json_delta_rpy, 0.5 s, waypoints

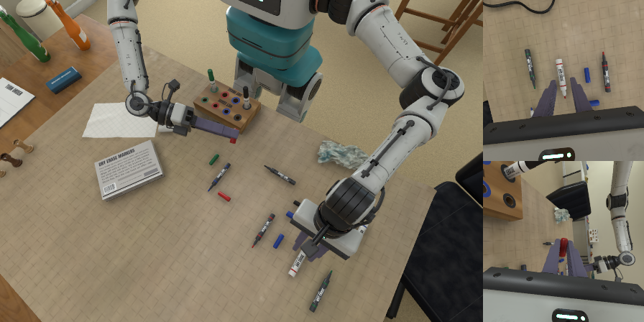R 441 160 996, -42 85 -32, 18 42 89, 16. L 573 483 930, 25 0 -97, 3 -100 1, 32. Camera 698 436 1598, -31 -31 -90, -61 79 -7

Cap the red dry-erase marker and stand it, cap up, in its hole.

{"right": {"position": {"x": 0.0, "y": -0.2, "z": 0.1}, "rotation": {"roll": 0.0, "pitch": -0.1, "yaw": 0.0}, "grip": 0.00}, "left": {"position": {"x": 3.0, "y": 4.3, "z": -43.7}, "rotation": {"roll": 0.4, "pitch": -1.0, "yaw": 1.5}}}
